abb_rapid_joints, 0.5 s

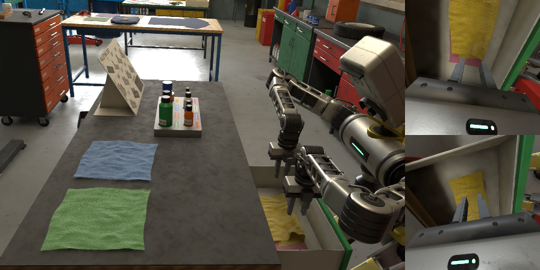R joints 111 40 -105 133 -79 79 0, 298 -118 797, 0 0 -100, -100 1 0, 22. L joints 103 35 -97 130 97 -79 3, 299 75 791, 0 -8 -100, -100 1 0, 34. Torso joints 222. Base. Camera 685 892 1474, -8 -89 -46, -100 6 6
T_ROB_R: MoveAbsJ [111.2,40.4,-104.5,133.0,-78.6,79.0,-0.1], vmax, fine, tool0;
T_ROB_R: g_MoveTo 22.3;
T_ROB_L: MoveAbsJ [102.6,35.5,-97.3,130.4,97.4,-78.9,3.2], vmax, fine, tool0;
T_ROB_L: g_MoveTo 34.1;
Set_torso [222.0];
Set_base [0.0,0.0,0.0];

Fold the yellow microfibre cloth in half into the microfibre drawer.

T_ROB_L: MoveAbsJ [98.8,31.8,-101.7,129.3,91.4,-78.6,5.9], vmax, fine, tool0;
Set_base [0.1,0.0,0.0];
